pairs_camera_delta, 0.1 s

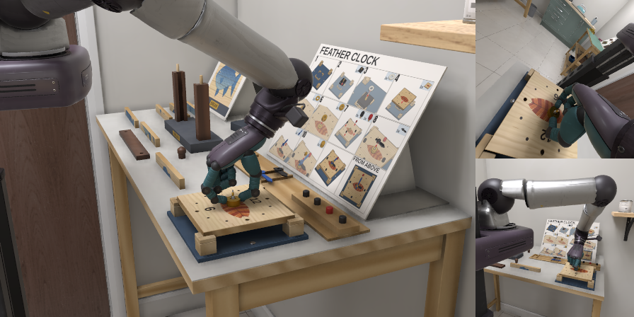R -10 79 904, 2 95 32, -96 11 -25, 11, tips 17 28 107, 18 63 108, 6 44 63, -10 43 56, -22 42 51. Base. Camera 410, -2 -95 -32

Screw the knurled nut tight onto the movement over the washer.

position x=+1 y=+1 z=+1 rotation rx=+1.3 ry=+32.7 rz=+11.1 grip=-11 thumb thumb_x=+2 thumb_y=+13 thumb_z=-6 index index_x=+2 index_y=-13 index_z=-6 middle middle_x=+0 middle_y=+0 middle_z=+0 ring ring_x=+0 ring_y=+0 ring_z=+0 little little_x=+1 little_y=+0 little_z=+0 | base forward=+0 left=+0 turn_left=+0.0
